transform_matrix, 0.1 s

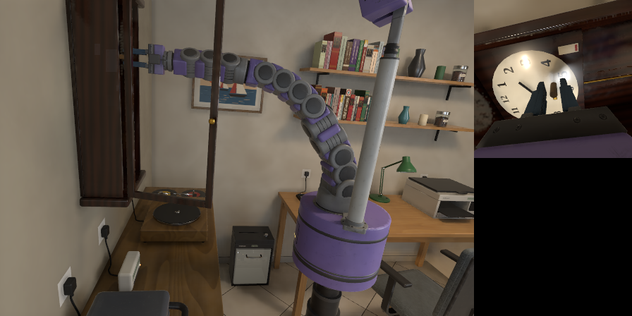R 800 282 837, 90 44 0, 0 0 -100, 29. Base. Camera 111 1105 790, 30 -92 -27, -94 -33 8
matrix: 0.438 0.000 0.899 0.800 -0.899 0.002 0.438 0.282 -0.002 -1.000 0.001 0.837; gripper: 0.029
base: 0.000 0.000 0.000

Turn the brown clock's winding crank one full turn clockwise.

matrix: 0.439 0.001 0.899 0.800 -0.899 0.003 0.438 0.281 -0.002 -1.000 0.002 0.837; gripper: 0.036
